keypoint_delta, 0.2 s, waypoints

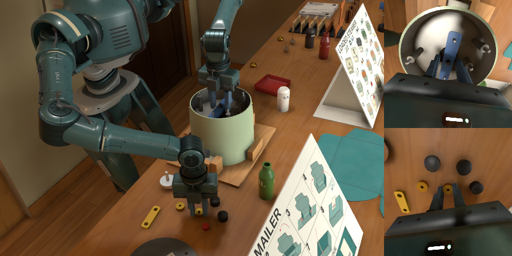R -56 757 643, 0 100 0, 99 0 -10, 22. L 27 607 915, 0 100 0, 86 0 -51, 38. Base. Camera 761, -6 60 80, 100 10 0

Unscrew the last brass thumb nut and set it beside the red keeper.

R499500500486500501514500498 L500500500467500519533500481
